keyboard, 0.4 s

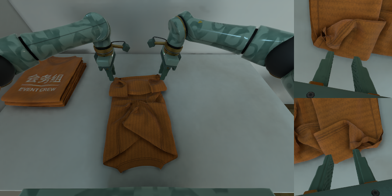R 72 379 409, -20 98 -2, -7 1 100, 34. L -167 384 407, -1 100 -2, 0 -2 -100, 32. Base. Head 0 54. Camera 480, 0 81 58, 100 0 0

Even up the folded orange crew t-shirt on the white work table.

R> a13 f23 w15 L> d8 f26 w14
